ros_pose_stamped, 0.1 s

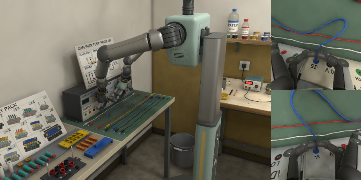R 607 -109 41, 23 12 -97, 3 99 13, 0, tips 0 -8 130, 23 99 132, 0 7 132, -23 101 131. L 617 109 43, 22 -23 -95, 5 97 -22, 0, tips 0 9 130, 23 -100 131, 0 -5 132, -23 -100 131. Base. Camera -407 1434 815, 46 -81 -36, -88 -48 -3
right_pose: {position: {x: 0.6067, y: -0.1092, z: 0.0415}, orientation: {x: 0.024, y: 0.991, z: 0.062, w: 0.116}}
right_gripper: {position: 0.0000}
right_thumb: {thumb_x: 0.0000, thumb_y: -0.0081, thumb_z: 0.1300}
right_index: {index_x: 0.0230, index_y: 0.0992, index_z: 0.1322}
right_middle: {middle_x: 0.0000, middle_y: 0.0066, middle_z: 0.1324}
right_ring: {ring_x: -0.0230, ring_y: 0.1010, ring_z: 0.1307}
left_pose: {position: {x: 0.6165, y: 0.1088, z: 0.0426}, orientation: {x: 0.011, y: 0.987, z: -0.113, w: 0.114}}
left_gripper: {position: 0.0000}
left_thumb: {thumb_x: 0.0000, thumb_y: 0.0094, thumb_z: 0.1296}
left_index: {index_x: 0.0230, index_y: -0.1000, index_z: 0.1314}
left_middle: {middle_x: 0.0000, middle_y: -0.0053, middle_z: 0.1318}
left_ring: {ring_x: -0.0230, ring_y: -0.1000, ring_z: 0.1314}
base: {forward: 0.0000, left: 0.0000, turn_left: 0.000}

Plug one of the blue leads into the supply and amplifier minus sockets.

right_pose: {position: {x: 0.6244, y: -0.1090, z: 0.0438}, orientation: {x: 0.026, y: 0.990, z: 0.063, w: 0.121}}
right_thumb: {thumb_x: 0.0000, thumb_y: 0.0000, thumb_z: 0.1242}
right_index: {index_x: 0.0230, index_y: 0.0939, index_z: 0.1360}
right_middle: {middle_x: 0.0000, middle_y: -0.0092, middle_z: 0.1226}
right_ring: {ring_x: -0.0230, ring_y: 0.0939, ring_z: 0.1363}
left_pose: {position: {x: 0.6333, y: 0.1081, z: 0.0456}, orientation: {x: 0.009, y: 0.986, z: -0.113, w: 0.119}}
left_thumb: {thumb_x: 0.0000, thumb_y: 0.0013, thumb_z: 0.1243}
left_index: {index_x: 0.0230, index_y: -0.0941, index_z: 0.1363}
left_middle: {middle_x: 0.0000, middle_y: 0.0084, middle_z: 0.1225}
left_ring: {ring_x: -0.0230, ring_y: -0.0941, ring_z: 0.1363}
